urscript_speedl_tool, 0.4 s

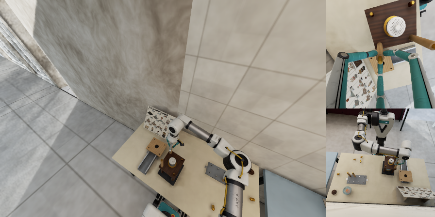R 64 849 393, -4 100 0, -98 -4 -20, 16, tips 0 -16 198, 11 6 198, -13 7 198. Base. Camera 1149, 0 71 70, 100 0 0

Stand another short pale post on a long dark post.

speedl(in_tool([-0.001, -0.001, -0.004, 0.00, 0.00, 0.00]), a=5)
rq_move(222)
set_thumb([0.000, -0.020, 0.004])
set_index([0.024, 0.015, 0.006])
set_middle([-0.025, 0.015, 0.006])
set_base([0.000, 0.000, 0.000])
